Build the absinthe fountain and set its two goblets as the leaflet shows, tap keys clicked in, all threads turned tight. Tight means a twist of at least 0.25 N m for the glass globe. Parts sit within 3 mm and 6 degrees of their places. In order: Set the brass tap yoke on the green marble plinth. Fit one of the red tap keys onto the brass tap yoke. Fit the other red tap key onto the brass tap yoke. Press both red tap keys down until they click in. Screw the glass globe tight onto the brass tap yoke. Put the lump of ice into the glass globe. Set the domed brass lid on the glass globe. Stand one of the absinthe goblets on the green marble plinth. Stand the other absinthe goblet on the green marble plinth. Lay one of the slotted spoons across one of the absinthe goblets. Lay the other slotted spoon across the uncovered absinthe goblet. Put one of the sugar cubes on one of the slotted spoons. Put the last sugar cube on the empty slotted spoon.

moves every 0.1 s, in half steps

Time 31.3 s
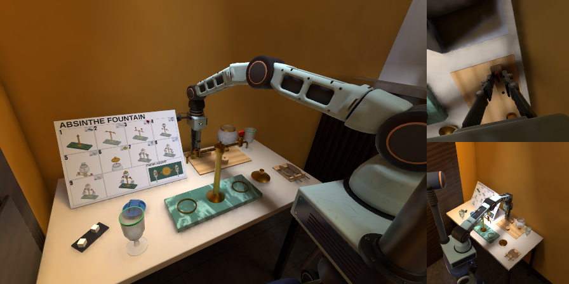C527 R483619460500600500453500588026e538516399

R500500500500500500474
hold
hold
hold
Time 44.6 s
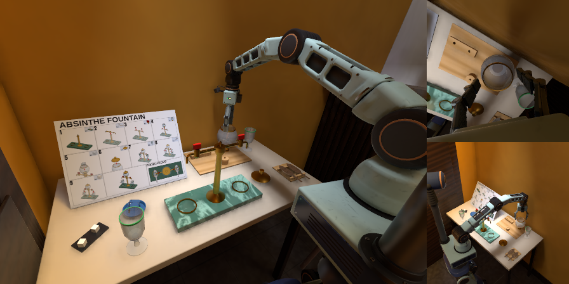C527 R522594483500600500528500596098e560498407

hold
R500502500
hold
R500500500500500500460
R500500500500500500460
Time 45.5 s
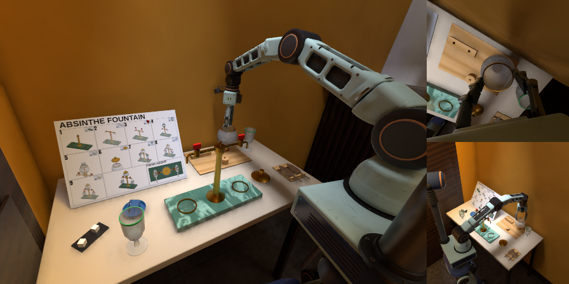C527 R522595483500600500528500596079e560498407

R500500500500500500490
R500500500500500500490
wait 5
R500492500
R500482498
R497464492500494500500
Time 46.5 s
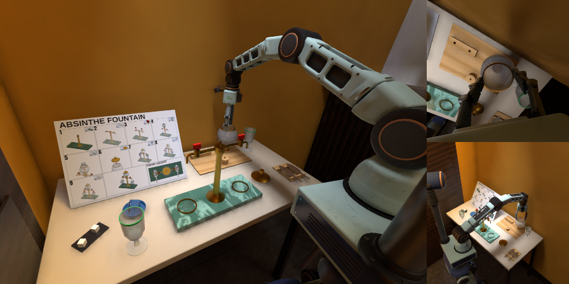C527 R522593483500600500528500596079e560497407

R495448479500486500500
R492432458500472502500
R489426440500460502500
R487424423500452500500
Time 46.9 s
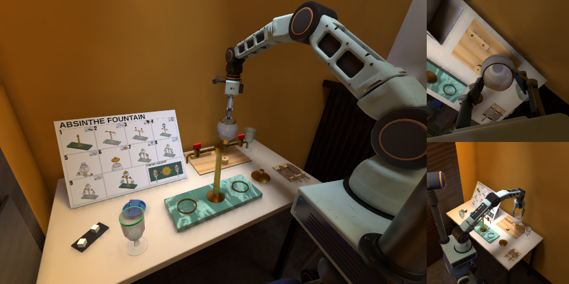C527 R520579473499600501504499600079e563484401

R484426415498444500500
R483426411498442500500
R483426411498442502500
R481424410498440502500
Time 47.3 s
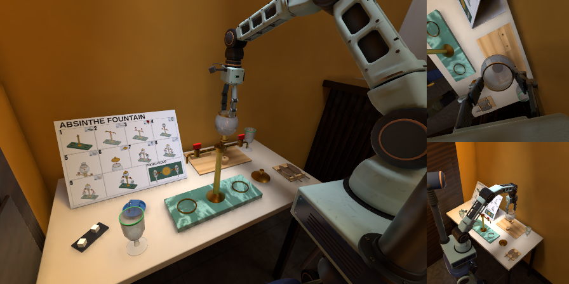C527 R517563454498600500461499592079e568467388

R482426413498442500500
R483426411498442500500
R483428411498442502500
R483428411498440502500
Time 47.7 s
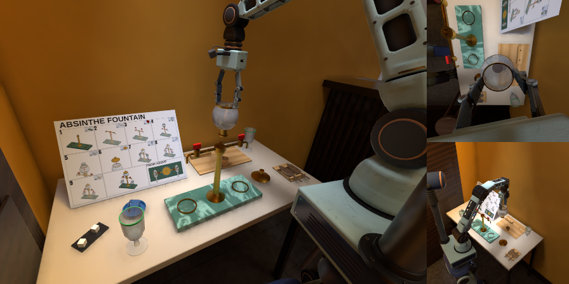C527 R513548435498600499426499567079e573455376

R483430411498440500500
R483428409498440500500
R483430409498442500500
R483434407498440500500
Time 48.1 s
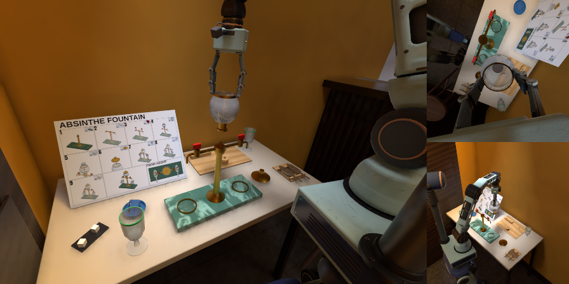C527 R509533415499600497404500528079e577448363

R486444403498440500500
R490462402500440500500
R494482402502444500500
R498498419502454500500
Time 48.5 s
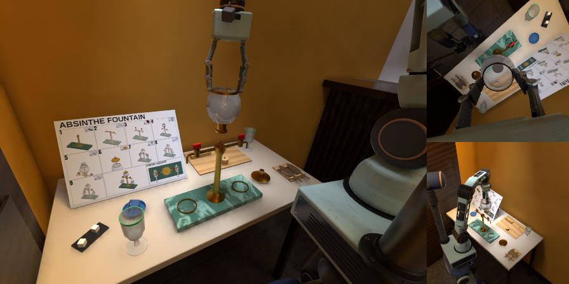C527 R507527394500600499401500485079e581443350

R501508439502466500500
R501512466500480500500
R500510484500492500500
R501504496500498500500
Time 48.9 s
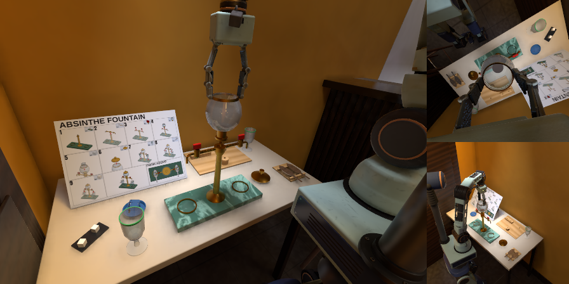C527 R507530387500600500404500472079e582442344

hold
hold
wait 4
R498500500
R498504500
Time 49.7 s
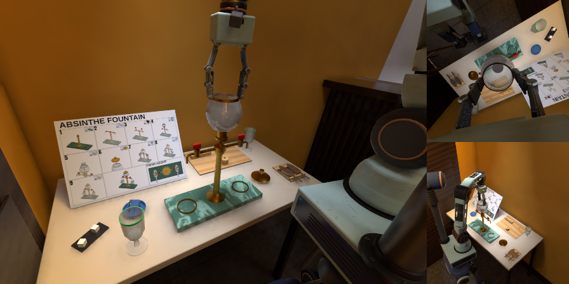C527 R507530387500600500404500472079e582442344

R498506498
R498508498
R498510498
R500512500
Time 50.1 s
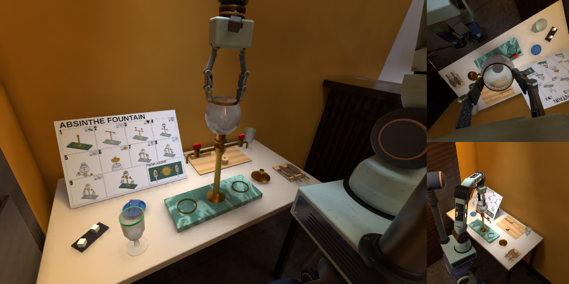C527 R507532387500600500404500472079e582442345

R500512500
R502512500
R500508500
R500504500
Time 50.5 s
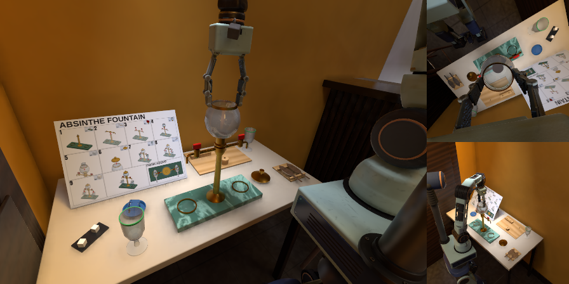C527 R507535387500600500404500472079e582442346

hold
hold
hold
R500500500500528500500
R500500500500558500500
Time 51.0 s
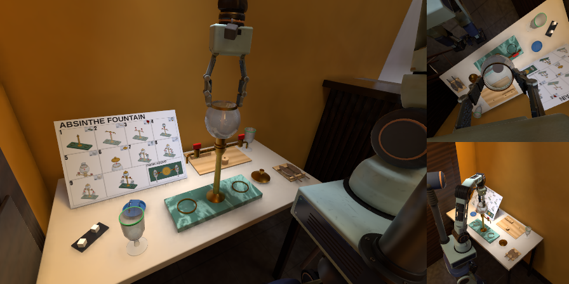C527 R507535387500600500401500486079e582442346

R500500500500582500500
R500500500500600500500
R500500500500608500500
R500500498500610500500
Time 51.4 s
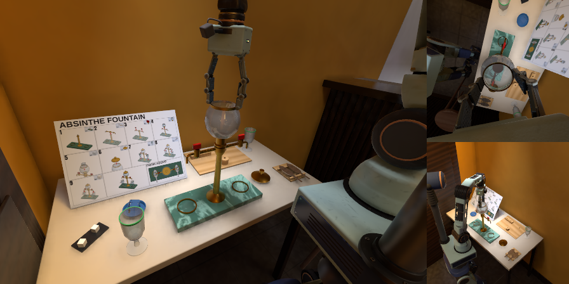C527 R507535387500600500418500557079e581442345

R500500498500610500500
R500500498500610500500
R500500498500610500500
R502500498500610500500
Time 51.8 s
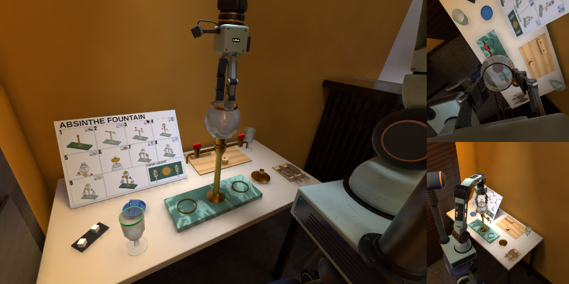C527 R507535387500600500485500599079e581442344

R502500498500610500500
R502500498500610500500
R500500498500610500500
R501500496500612500500
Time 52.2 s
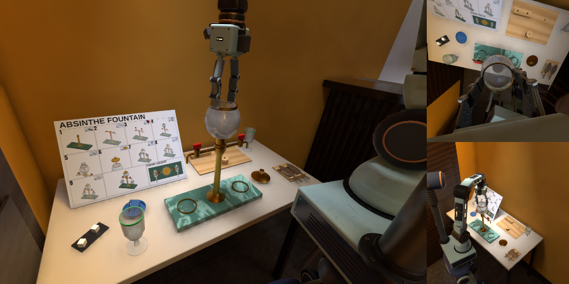C527 R507535388500600500563500578079e580442344

R501500496500612500500
R501500496500608500500
R501500496500608500500
R501500496498610500500
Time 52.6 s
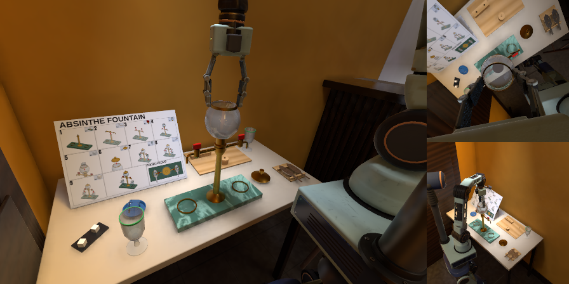C527 R507535388500600500600500507079e580442343

R501500496498610500500
R501500496498610500500
R499500496500610500500
R499500496500610500500
